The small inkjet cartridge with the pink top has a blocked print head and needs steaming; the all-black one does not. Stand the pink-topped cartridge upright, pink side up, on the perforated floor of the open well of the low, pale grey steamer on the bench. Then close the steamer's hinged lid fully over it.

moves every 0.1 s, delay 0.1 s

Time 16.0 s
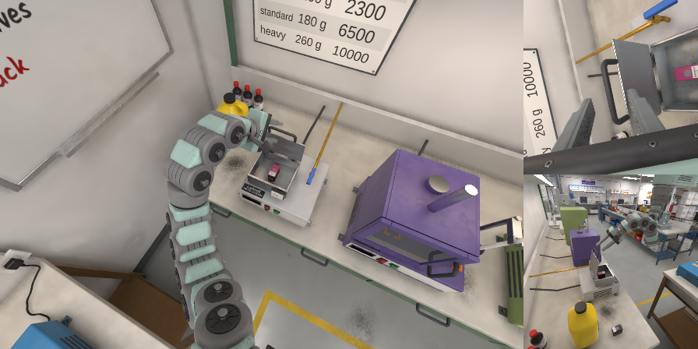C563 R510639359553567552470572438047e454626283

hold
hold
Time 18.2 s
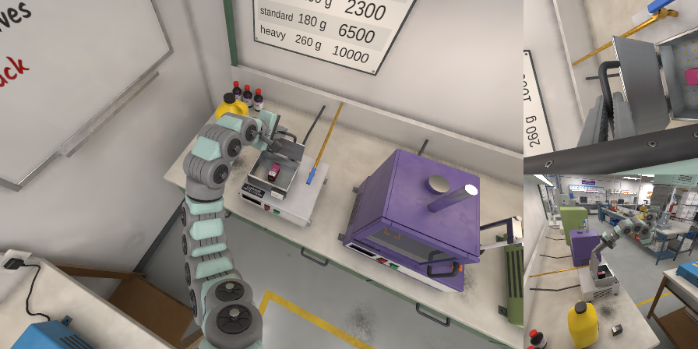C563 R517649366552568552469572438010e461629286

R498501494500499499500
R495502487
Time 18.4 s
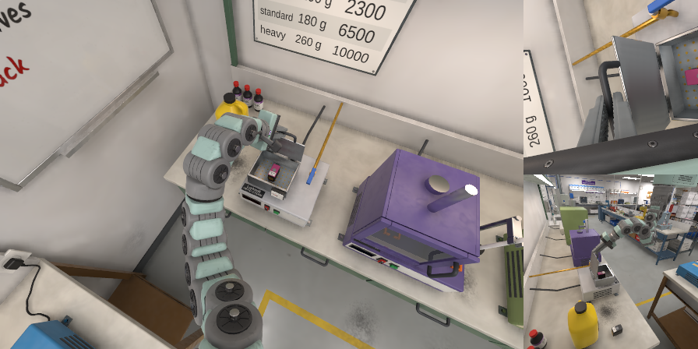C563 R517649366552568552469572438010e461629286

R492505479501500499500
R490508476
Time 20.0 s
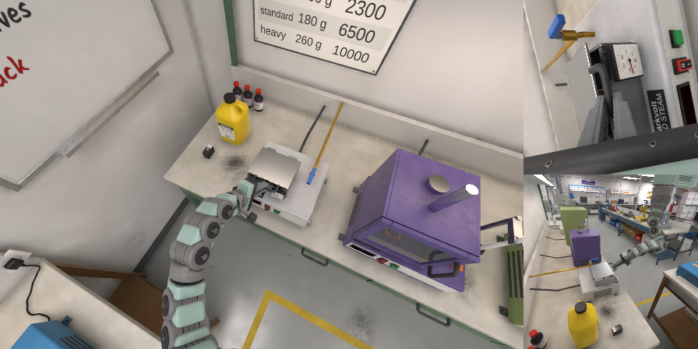C563 R501690332555560558473578444010e448658238

R501512499
R501510499499501500536
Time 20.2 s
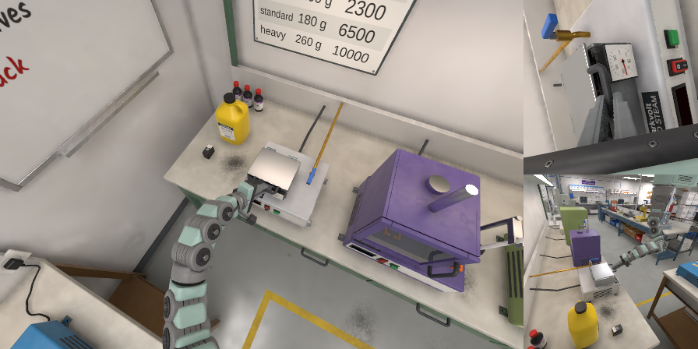C563 R501693332555560558473578444010e448660237

R501506499
hold
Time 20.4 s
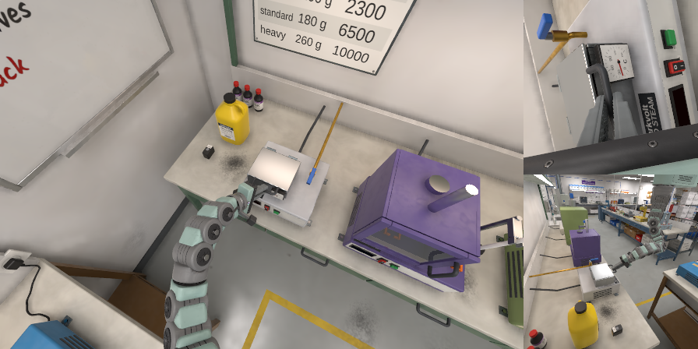C563 R501694332555560557473578444010e449661237

hold
R500500501500500501500
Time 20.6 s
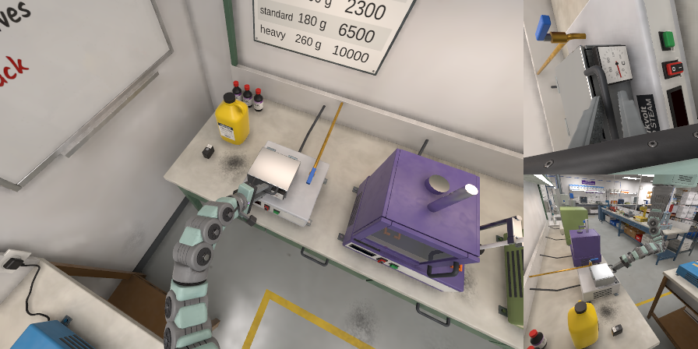C563 R501695332556561557473578443027e449661237

hold
hold
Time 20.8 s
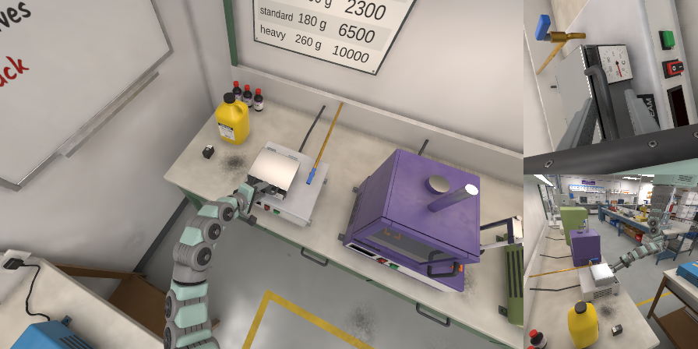C563 R501695332555561557472578443045e449661237

hold
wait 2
R496495494
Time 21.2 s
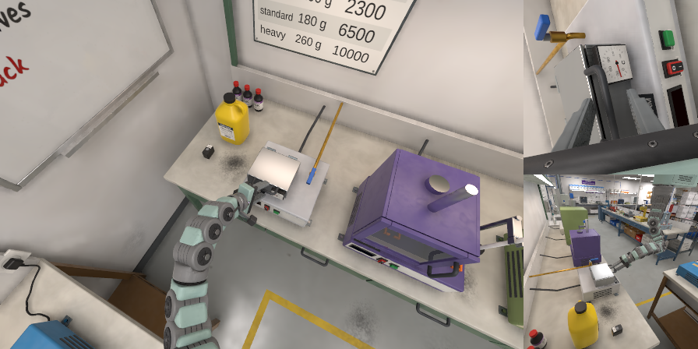C563 R501695332555561557472578443046e449661237

R492489485
R487485474
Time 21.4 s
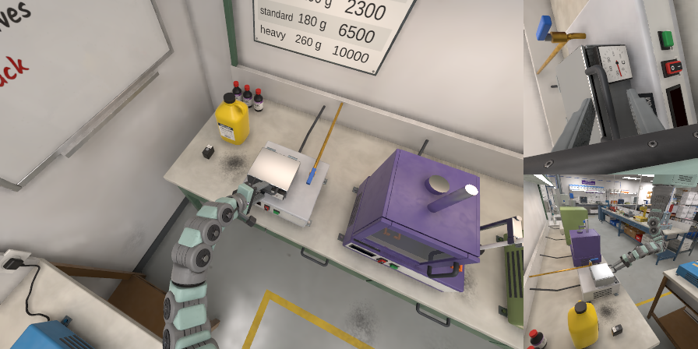C563 R500693330555561557472578443046e448660236

R484484466e487491468
R481485462
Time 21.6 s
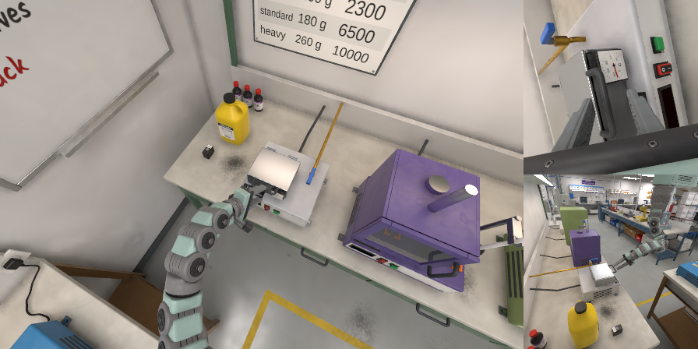C563 R497690324554561557472578443046e446659231

R481489464
R486492471
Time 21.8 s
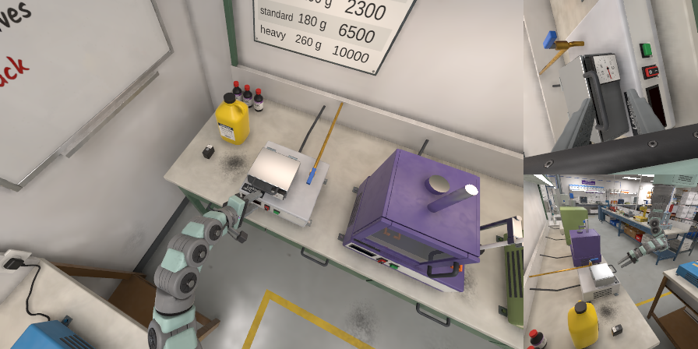C563 R492687316554561558472578443046e444657223

R490496480
R495498490
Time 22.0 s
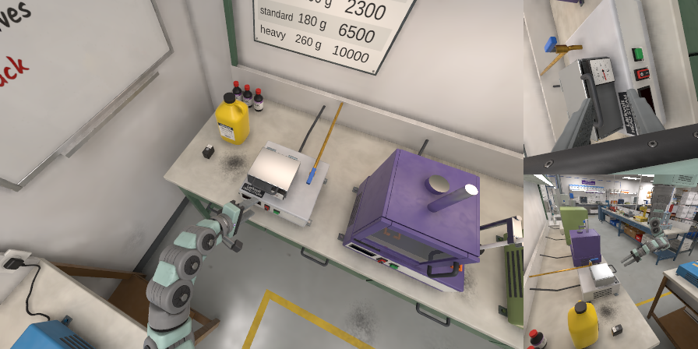C563 R490686310554561557472578443046e443656216

hold
hold
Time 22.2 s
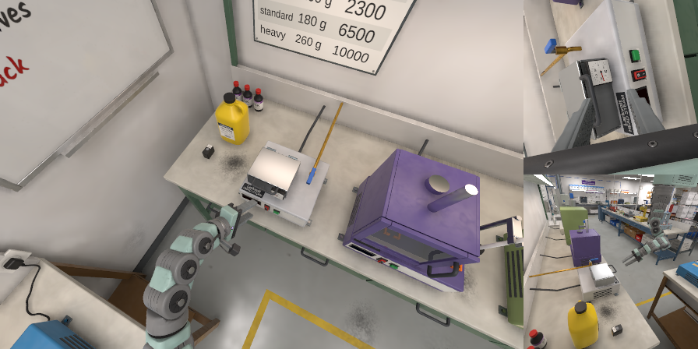C563 R489686309555561557472578443046e443656214

hold
hold
